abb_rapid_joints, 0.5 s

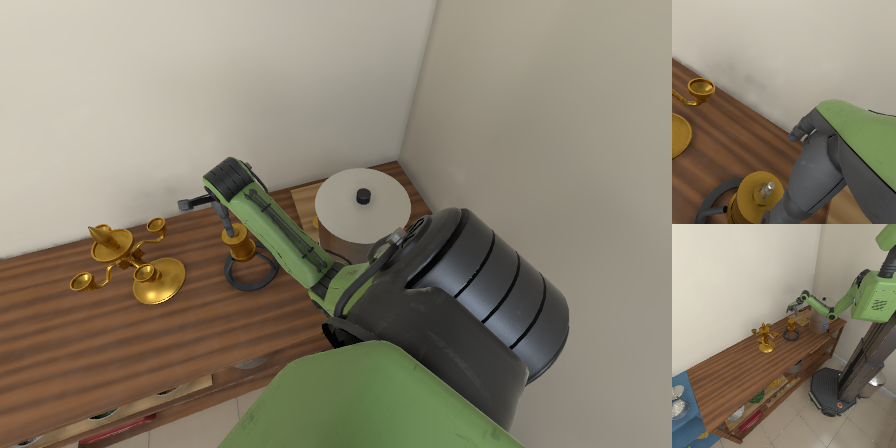R joints 20 6 105 -90 28, 568 -195 282, 3 18 -98, 91 -41 -5, 71, tips 15 -11 123, 15 105 124, 6 44 76, -10 40 66. Torso joints 863. Base. Camera 95 -56 846, 35 -44 -83, -78 -63 0
MoveAbsJ [19.8,6.1,105.4,-90.3,27.6], vmax, fine, tool0;
g_MoveTo 70.8;
Set_thumb [14.6,-11.3,123.2];
Set_index [15.4,105.3,123.8];
Set_middle [5.7,43.6,76.1];
Set_ring [-9.8,40.2,65.7];
Set_torso [862.6];
Set_base [0.0,0.0,0.0];

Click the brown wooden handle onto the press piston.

MoveAbsJ [5.6,14.0,125.0,-83.5,35.7], vmax, fine, tool0;
g_MoveTo 33.1;
Set_thumb [15.2,15.5,124.5];
Set_index [15.0,79.1,125.5];
Set_middle [6.0,43.7,74.0];
Set_ring [-9.8,40.0,65.5];
